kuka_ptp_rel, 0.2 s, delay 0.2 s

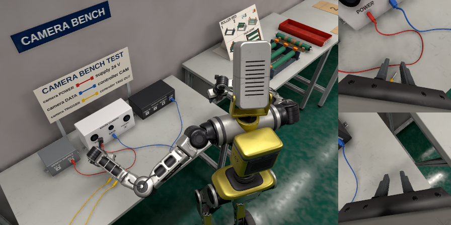R joints 57 21 -61 106 43 -104 65, 467 -61 134, 34 0 -94, 0 -100 0, 30. L joints -39 55 55 82 85 -84 -62, 262 620 82, 38 -19 -91, -44 -90 0, 30. Torso joints 427. Base. Camera -614 508 1281, 67 -18 -72, -29 -96 -4

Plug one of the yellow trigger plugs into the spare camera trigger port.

L: PTP_REL {A1 -0.67, A2 0.17, A3 0.56, A4 -5.29, A5 0.87, A6 -2.52, A7 -11.97}
